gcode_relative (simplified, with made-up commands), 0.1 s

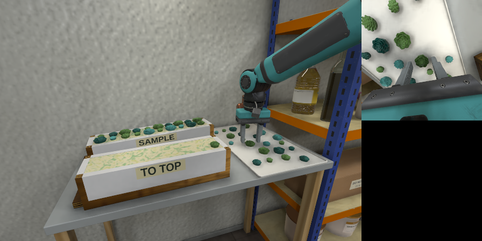R 732 117 28, 0 0 -100, 26 97 0, 48. Camera 184 507 334, 92 -20 -33, -23 -97 -5

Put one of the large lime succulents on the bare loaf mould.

G91 G1 X-0.4 Y0.4 Z-2.2 A0.0 B0.0 C0.0 S44.3
